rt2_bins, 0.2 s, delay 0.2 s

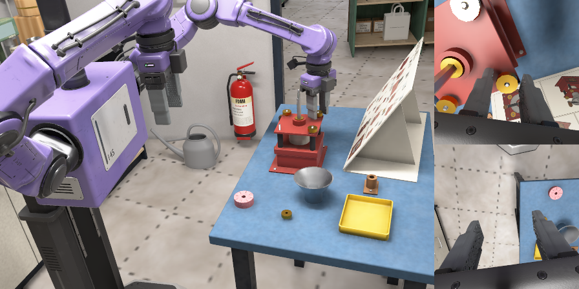R 340 -152 368, 0 0 -100, 0 100 0, 66. L 613 292 141, 0 0 -100, 69 73 0, 36. Base. Camera 634 -855 710, -24 83 -50, 97 22 -11

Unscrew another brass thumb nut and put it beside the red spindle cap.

0 128 128 128 128 128 128 77 127 128 129 128 128 44 157 128 128 128
